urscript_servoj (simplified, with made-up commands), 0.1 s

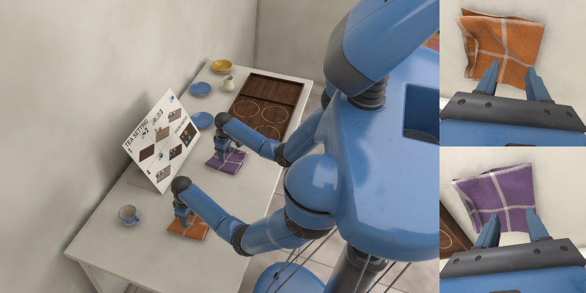R joints 18 17 80 -2 -96 -13, 516 -363 69, -1 -4 -100, 9 100 -4, 48. L joints -23 22 72 2 -93 24, 527 15 68, 0 -4 -100, -1 100 -4, 49. Torso joints 767. Base. Camera 85 705 1306, 27 -64 -72, -93 -37 -2
right: servoj([0.3069, 0.2896, 1.3934, -0.0415, -1.6760, -0.2213])
right: rq_move(124)
left: servoj([-0.4061, 0.3754, 1.2631, 0.0400, -1.6231, 0.4228])
left: rq_move(122)
set_torso([0.767])
set_base([0.000, 0.000, 0.0000])

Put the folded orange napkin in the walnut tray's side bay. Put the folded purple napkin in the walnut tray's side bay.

right: servoj([0.2487, 0.2722, 1.3813, -0.0371, -1.6484, -0.1613])
left: servoj([-0.3578, 0.3389, 1.2812, 0.0282, -1.6084, 0.3741])
